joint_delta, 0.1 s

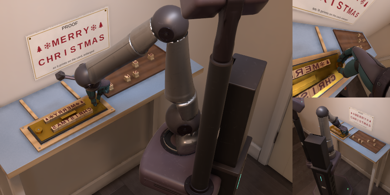R joints -26 10 -15 122 -44 53 115, 420 -37 33, 1 1 -100, 27 -96 0, 15, tips 11 32 123, 25 60 124, 7 63 124, -10 42 57, -22 42 51. Torso joints 566. Base. Camera -205 874 1013, 31 -68 -66, -90 -43 2

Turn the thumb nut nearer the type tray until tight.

R497525497471537548545485t511535484i496486494m498484493r500500500l500500500 B500500500
